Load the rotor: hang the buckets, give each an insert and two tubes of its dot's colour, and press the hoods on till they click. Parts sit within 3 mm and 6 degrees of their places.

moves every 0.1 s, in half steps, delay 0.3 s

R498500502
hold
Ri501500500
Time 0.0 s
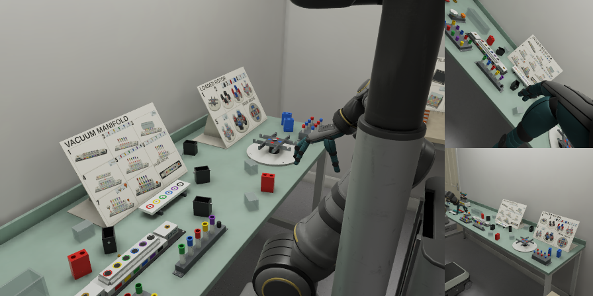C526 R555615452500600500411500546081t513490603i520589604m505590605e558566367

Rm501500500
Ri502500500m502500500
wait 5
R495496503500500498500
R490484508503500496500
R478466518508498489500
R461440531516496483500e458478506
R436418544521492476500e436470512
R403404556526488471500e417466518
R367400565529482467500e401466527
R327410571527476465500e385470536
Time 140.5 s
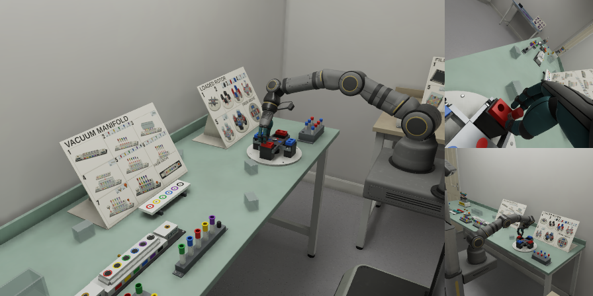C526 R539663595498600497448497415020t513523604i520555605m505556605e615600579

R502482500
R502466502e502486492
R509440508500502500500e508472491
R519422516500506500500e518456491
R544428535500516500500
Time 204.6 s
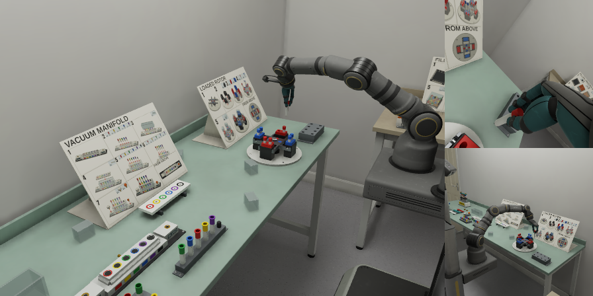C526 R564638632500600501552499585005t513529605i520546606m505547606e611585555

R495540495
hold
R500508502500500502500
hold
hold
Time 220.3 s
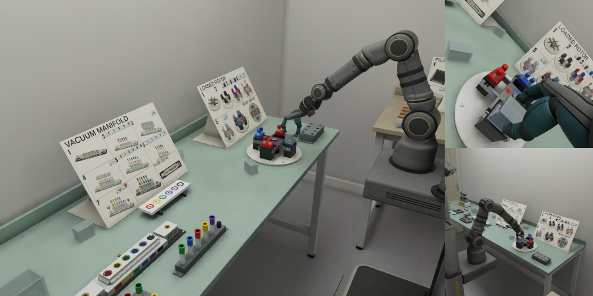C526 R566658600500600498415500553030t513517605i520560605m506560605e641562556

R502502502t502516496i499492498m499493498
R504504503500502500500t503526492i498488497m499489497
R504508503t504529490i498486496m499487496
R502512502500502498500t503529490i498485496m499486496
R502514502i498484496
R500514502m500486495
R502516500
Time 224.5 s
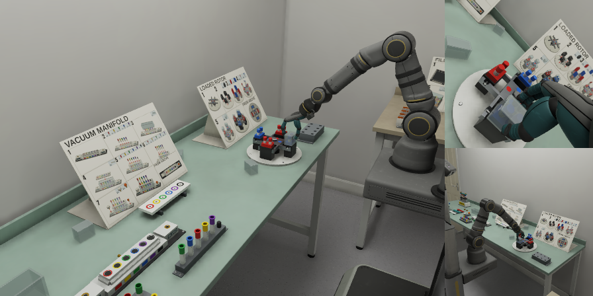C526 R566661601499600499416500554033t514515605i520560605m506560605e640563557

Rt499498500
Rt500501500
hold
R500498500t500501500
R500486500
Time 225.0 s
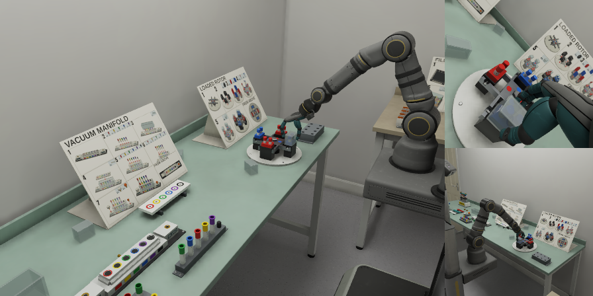C526 R566661601499600499416500554046t513509604i520568605m506568605e639563557

R498468500
R489442494500492500500
R476424485500484500500
R448434463500462500500
R418460439500440498500
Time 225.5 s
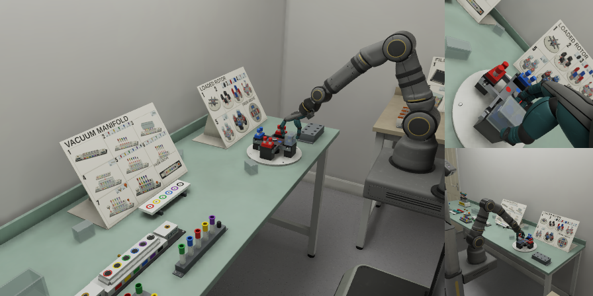C526 R566660601499600499416499554045t513510604i520568605m506568605e640563556

R386498416500418498500
R367528402500406500500
R360552396500400502500
R360562396498400502500
R379568411498412502500
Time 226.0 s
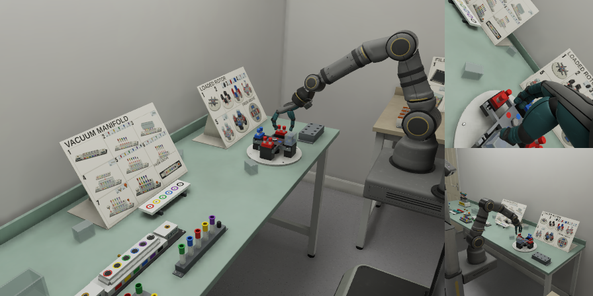C526 R554649592500600500404500527045t513510604i520568605m506568605e640563557

R402566427500430502500
R438556453500454502500
R467540473
R488524489500490502500
hold
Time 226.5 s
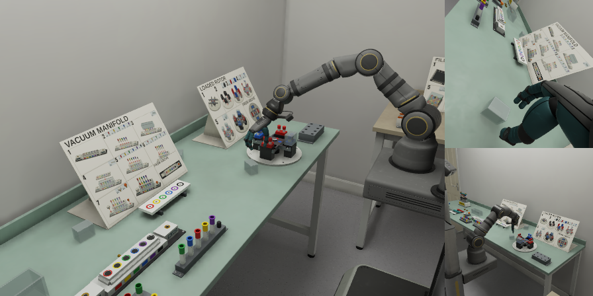C526 R528661573501600500407501464045t513510604i520568605m506568605e621582570

hold
hold
hold
hold
hold
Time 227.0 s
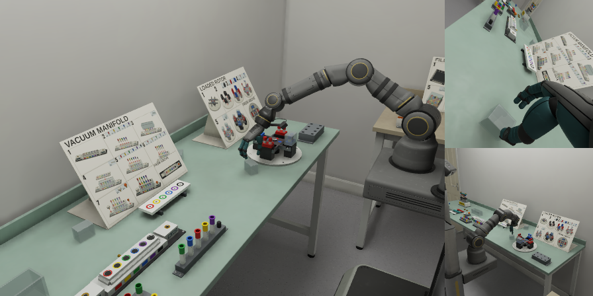C526 R524666569500600500411500454045t513510604i520568605m506568605e617588572

R502498502
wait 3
R500504502500504500500
R498512502500508500500
R498524500
R500536500
R500544500
R502546500
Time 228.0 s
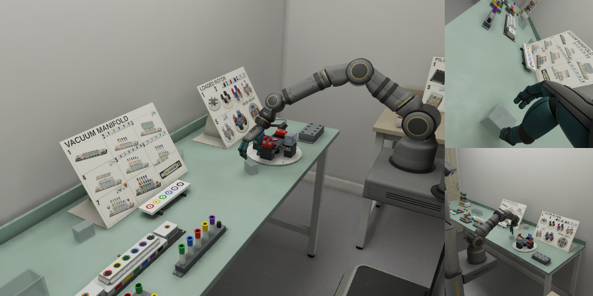C526 R524667569500600500410500456045t513510604i520568605m506568605e617588572

R502538500
R502526502
R500514502
R500506502
hold
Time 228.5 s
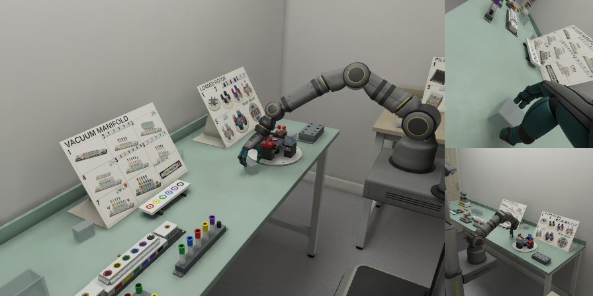C526 R524676569500600500410500457045t513510604i520568605m506568605e615592573

hold
hold
Rt500506500i500494500m500495500
Rt500511500i500489500m500489500
Rt500512500i500488500m500488500
Rt500510500i500494500m500490500
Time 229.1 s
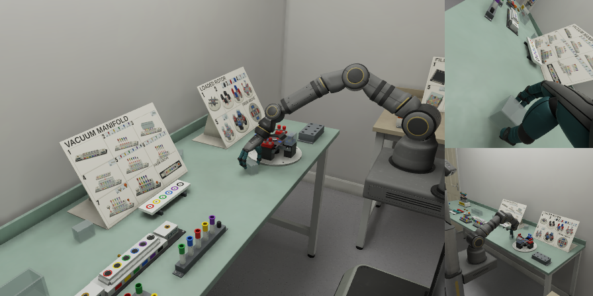C526 R524677569500600500410500457045t513510604i520568605m506568605e614593573

Rt500502499i500499499m500500499
Rt500507498i499498499m499500499
Rt501509498i499497499m499499499
Rt501510498i499495499m500496499
R500490500t501508499m500495499
R500474500
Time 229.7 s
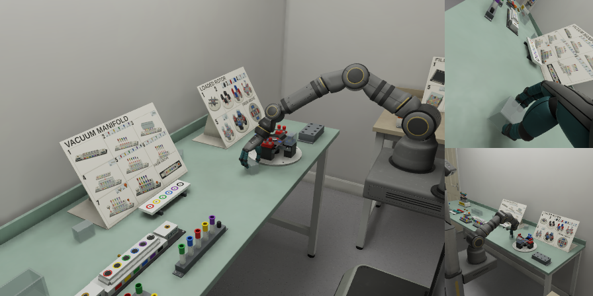C526 R524677569500600500410500457031t513517605i520560605m506560605e614593573

R503444507500504500500
R506408520500510500500
R513378547500526500500
R522358584500548500500
R531358620500570500500
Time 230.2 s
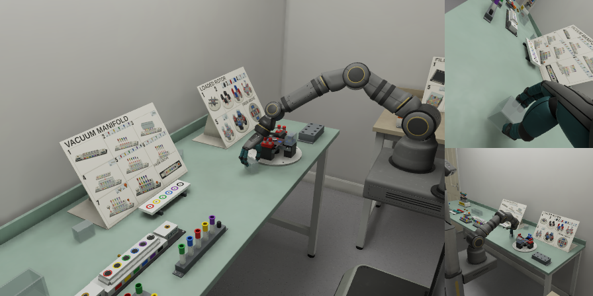C526 R524674569500600500410500457030t513517605i520560605m505560605e615591572

R539372651500588500500
R543404664500596500500
R544444670500598500500
R538486655500590502500
R532522627502574500500
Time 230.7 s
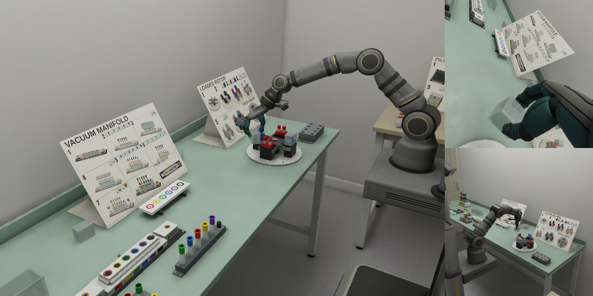C526 R528648587500600500400500491030t513517605i520560605m505560605e624577567

R521538588502552500500
R513540549t500509498i500495499
R505530524502512500500
hold
R502508502
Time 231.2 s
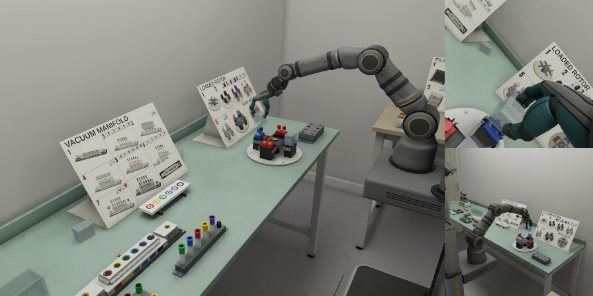C526 R535644615500600499412500547030t513517605i520560605m505560605e623576565

hold
hold
hold
R497502504495502497500
R495506507489502494500
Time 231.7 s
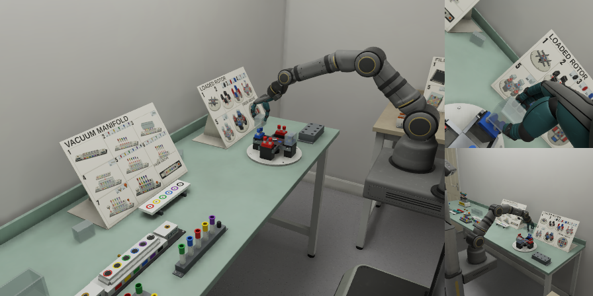C526 R536648618499600500415499552030t513517604i520559605m505560605e622578565

R494518509487502491500
R496528507489502494500
R499536504
R500540502496500499500
R500536500
R500526500
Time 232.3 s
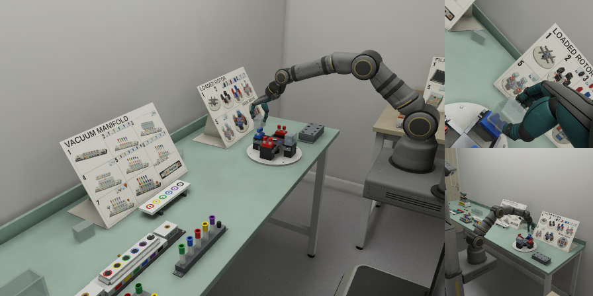C526 R535650619503600495415506553030t513517604i520559605m505560605e620581568

R500514498
R501506496
hold
R503500495
R503500496504500501500
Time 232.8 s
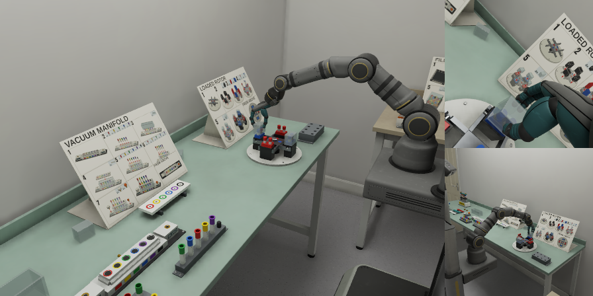C526 R535657619504600493415507553030t513517604i520559605m505560605e619584569

R503500495507500504500
R503500496509500506500
R503502495511500506500
R503504496509500504500
R500506498508500502500
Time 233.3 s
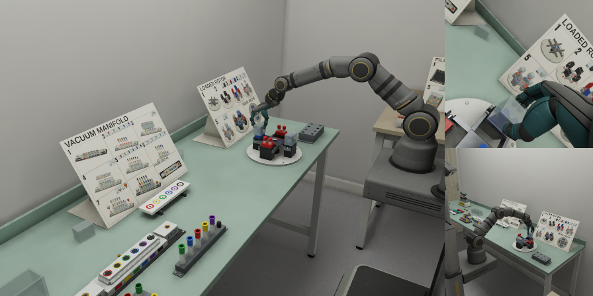C526 R535657618503600494415505553030t513517604i520559605m505560605e619583568

R500506500
R500506502502500498500
hold
hold
hold
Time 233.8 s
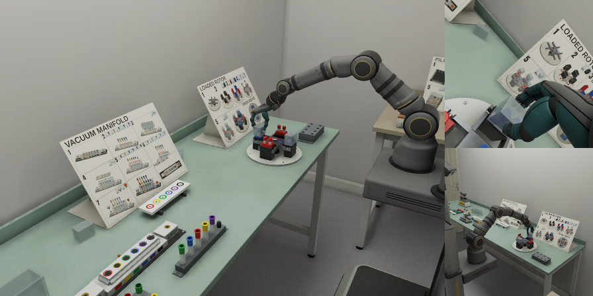C526 R535658618500600501415500553030t513517604i520559605m505560605e619581566

Rt501512498i499494499m500494498
R502502502502502500500t502521495i499490498m500490496
R501506504t503529490i498485496m499486494
R501510504
R501512504t503529490i498485496m499486495
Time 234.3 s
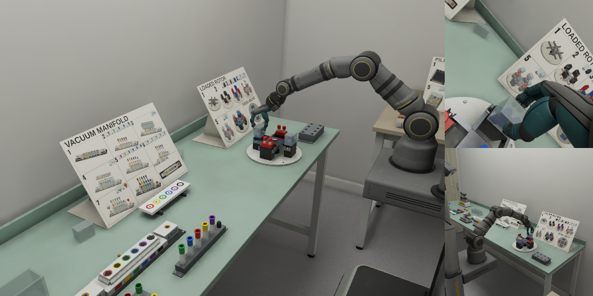C526 R535659618501600501415500553030t513517604i520559605m506560605e619581566

R502514502
R502514500
R502516500
R500520500
R500524500
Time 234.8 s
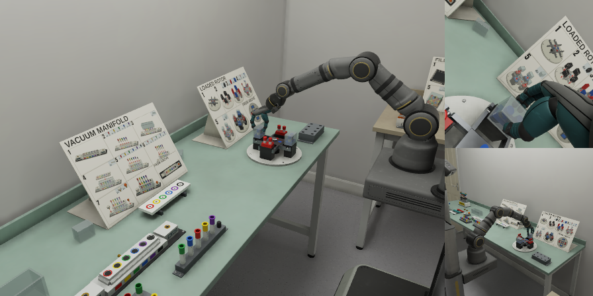C526 R535660619501600502416500554028t513518604i520559605m505559605e618582566

R500528500
R502532500
R502532500
R502534500
hold
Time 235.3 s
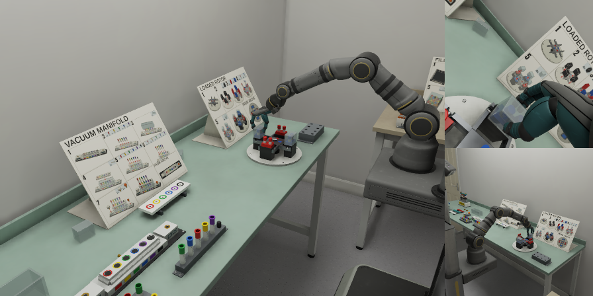C526 R535661618500600502416499554028t513519604i520559605m505559605e618582566

hold
R502526500
R502518500
R502512500
R502508500
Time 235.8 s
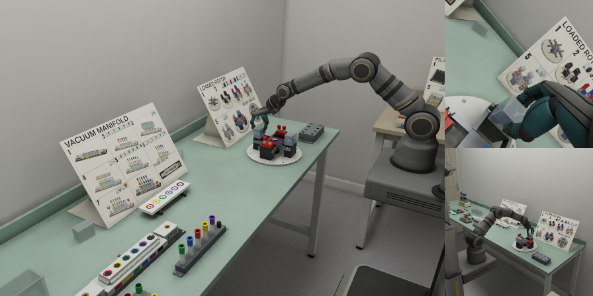C526 R535661618500600503416498554028t513518604i520559605m505559604e618583566

R502508500
hold
hold
R500500502500500500500
hold
hold
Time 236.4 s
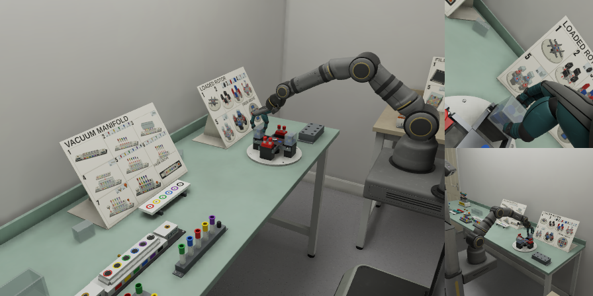C526 R535661618500600502416499554028t513518604i520559605m505559605e618582566

hold
R500500500
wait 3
Rt502528491
R502502502t501514497i499493498m500494498
R502508500t501500500i500501500m500500501
R502510500t500499500m500501500
Rt500499500i500502500m500502500
Rt500499500i500502500m500502500
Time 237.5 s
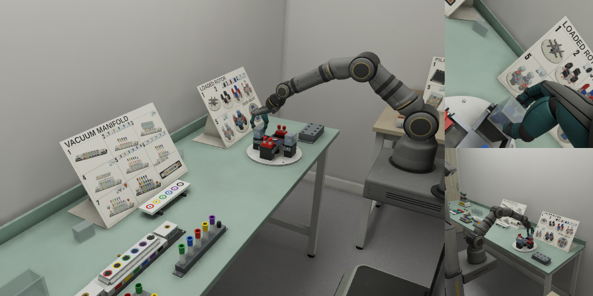C526 R535661619500600502416499554029t513517604i519559605m505559605e618582566

Rt500497500i500503500m500503500
Rt500493500i500507500m500507500
Rt500495500
Rm500504500
hold
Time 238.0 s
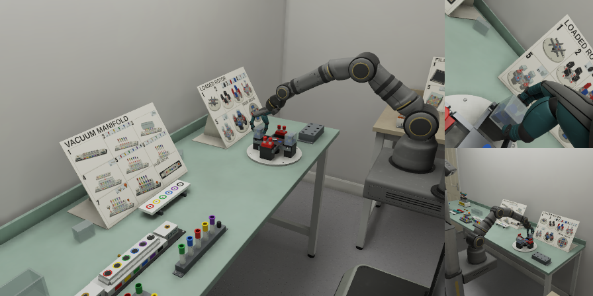C526 R535662618500600502416499554037t513514604i520563605m505563605e618582566

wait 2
R502492500
R502482500
R504458499500498500500
R509434498498494500500
R525428487498484500500
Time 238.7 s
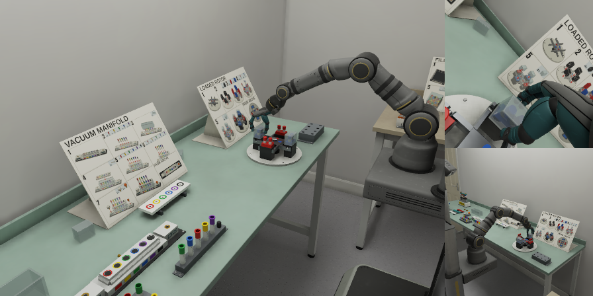C526 R535662618500600502416499554046t513510604i520568605m505568605e618582566

R546440475498468500500
R567470460498454500500
R581500451498442500500
R576516454498446500500
R561518461498456500500
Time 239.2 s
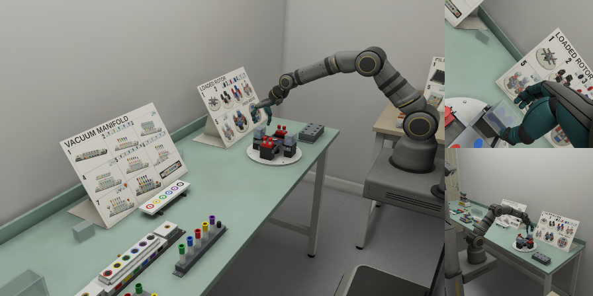C526 R539651617500600502412500547046t513510604i520568605m505568605e624576566

R538512475498472500500
R519506487
R507502495498494500500
R502500500
hold
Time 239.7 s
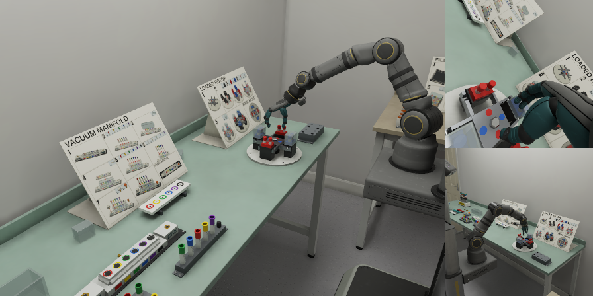C526 R552652608500600501401500516046t513510604i520568605m505568605e638570571

hold
hold
B504505500
B511513500
B519523500
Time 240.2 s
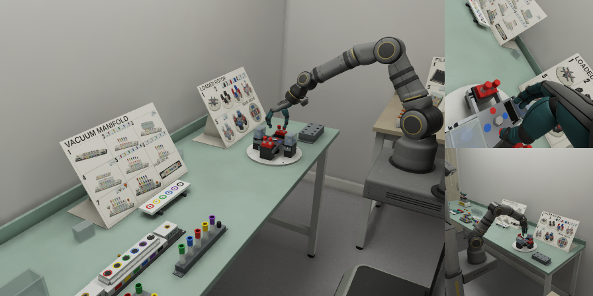C526 R553652608500600500401500513046t513510604i520568605m505568605e639570571

B525531500
B531539500
B536545500
B541550500
B543553500
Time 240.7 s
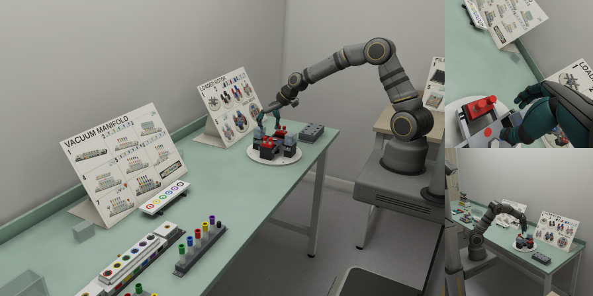C526 R541652604500600500401500513046t513510604i520568605m505568605e629570568

B545555500
B544555500
B543553500
B540549500
B537545500
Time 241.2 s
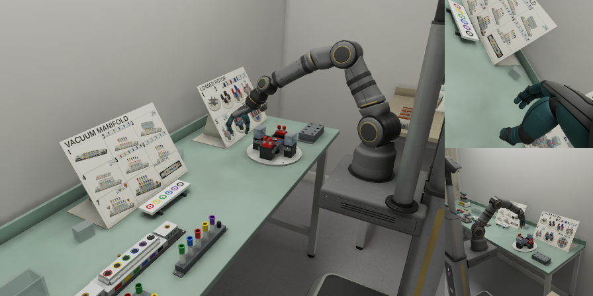C526 R509652592500600500401500513046t513510604i520568605m505568605e598570557

B532539500
B526532500
B519523500
B511514500
hold
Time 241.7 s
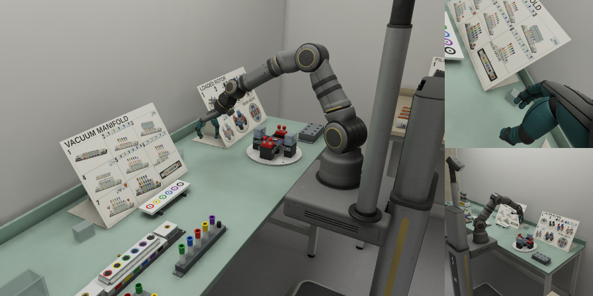C526 R482653583500600500401500514046t513510604i520568605m505568605e569570547

hold
hold
hold
hold
R481500513
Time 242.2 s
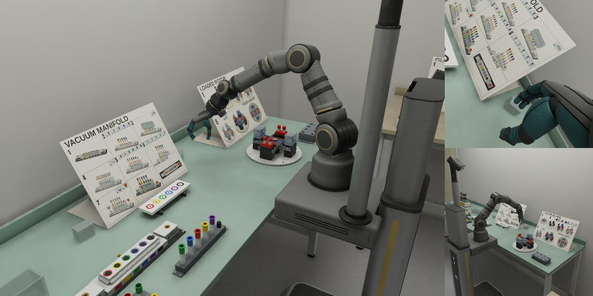C526 R475652580500600500401500514046t513510604i520568605m505568605e561570544

R458500526500498500500
R419504549500494500500
R391510566500490500500
R380522572500486500500
R389534564500486500500
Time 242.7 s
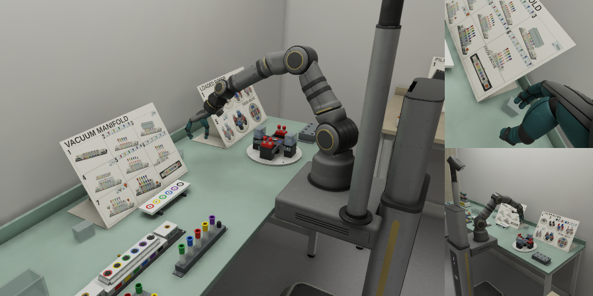C526 R471652583500600500401500513046t513510604i520568605m505568605e559571545

R426544542500486502500
R464548519502486502500
R493546503
R507542495502492502500
R509532494
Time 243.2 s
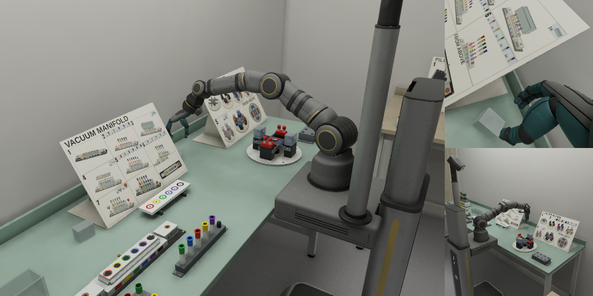C526 R450658594501600499400501504046t513510604i520568605m505568605e541594554

R507522495
hold
R502504500
hold
hold
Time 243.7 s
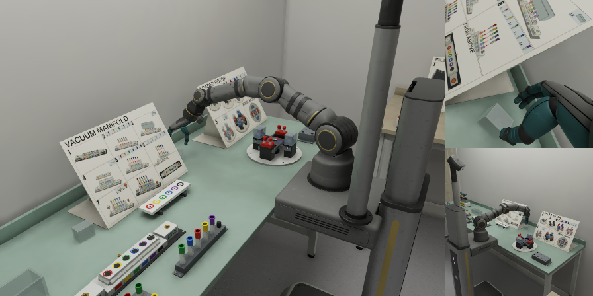C526 R451665594500600500400500499046t513510604i520568605m505568605e541599556

R498506500500502500500
R496512497500504500500
R496526497
R498538498
R498546500
R500548500
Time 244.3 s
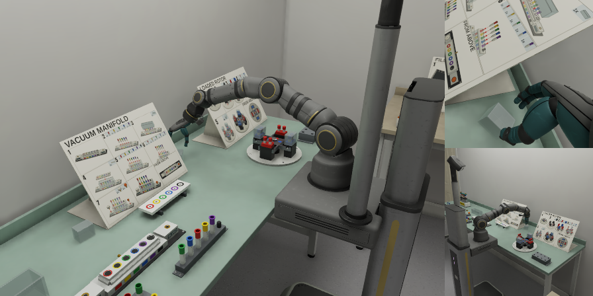C526 R451667594500600500400500500046t513510604i520568605m505568605e541599556

R500540500
R500528500
R500516500
hold
hold
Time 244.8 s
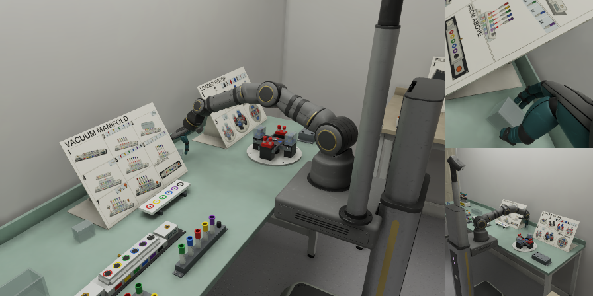C526 R450676593500600500400500501046t513510604i520568605m505568605e540603557

hold
Rt500504500i500497500m500497500
Rt500510500i500492500m500492500
Rt500513500i500488500m500488500
Rt500512500i500488500m500488500
Rt500502499i500499499m500499499
Rt501508498i500500499m500499498
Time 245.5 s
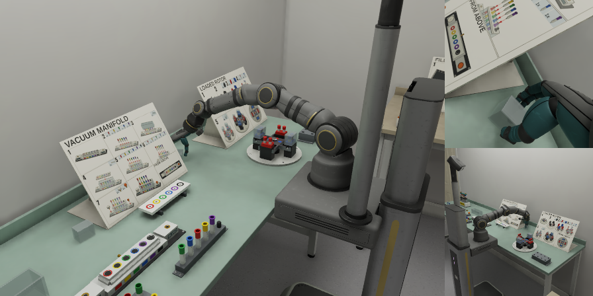C526 R450677593500600500400500501039t513514605i520565606m505565605e539604557

R502498500t501509498i500500499
R504484501t501510498i500496499m500496499
R509464504500504500500t500508498i499494499m500495499
R531428510500516500500
R558398518498532500500
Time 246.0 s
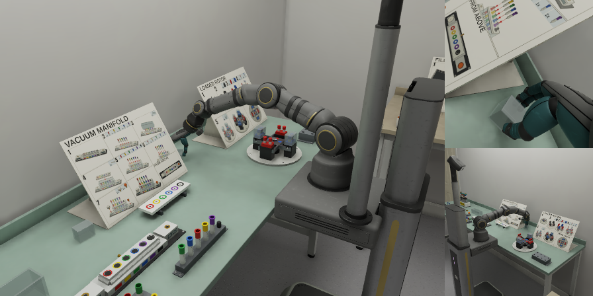C526 R450677593500600500400500501031t513518604i520561605m506561605e539604557

R598372528498554500500
R631362536498572500500
R656368544500584500500
R668380546500590500500
R672412549500594500500
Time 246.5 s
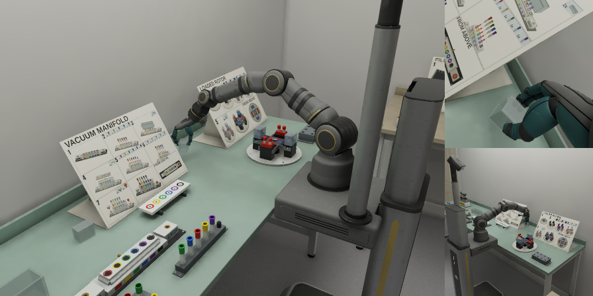C526 R458663596500600500401500515030t513518604i520560605m506561605e546589554

R672444549498594500500
R672474549498596498500
R672490549498594498500
R670496548498594498500
R669500550500594498500
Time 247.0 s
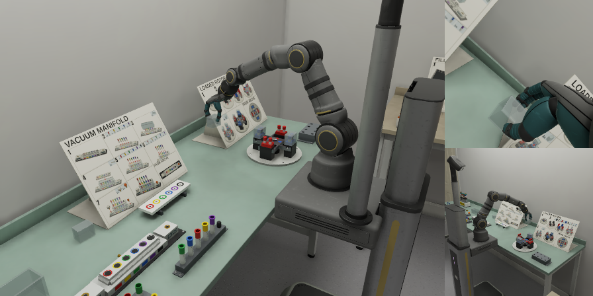C526 R490641605499600500428499570030t513518604i520560605m506560605e561565535

R671500551500596498500
R671500551500596498500
R669502550500594498500
R662506549500590498500
R640522542501578496500
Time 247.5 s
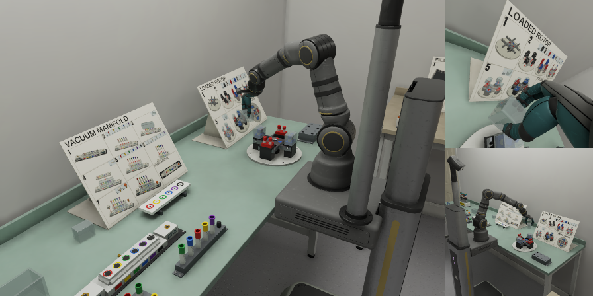C526 R525640614499600499486501599030t513518604i520560605m506560605e567561527

R612536533501564496500
R573544521501542496500
R540540512
R517526505
R505514503
